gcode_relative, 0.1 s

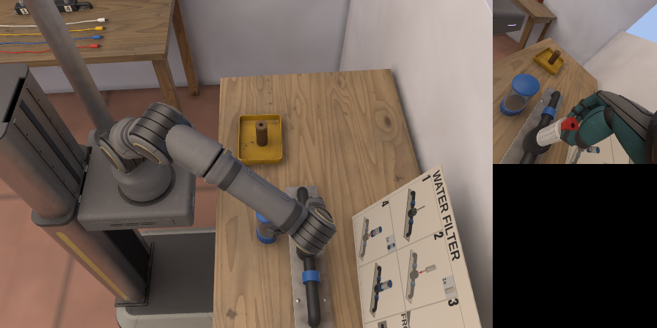R 462 -167 176, 0 -1 -100, 30 95 -1, 20, tips 13 22 104, 19 54 105, 3 56 105. Base. Camera 364 -583 1053, -4 55 -83, 100 -2 -6

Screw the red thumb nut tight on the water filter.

G91 G1 X0.4 Y0.6 Z0.1 A-0.3 B0.2 C-12.3 S4.8
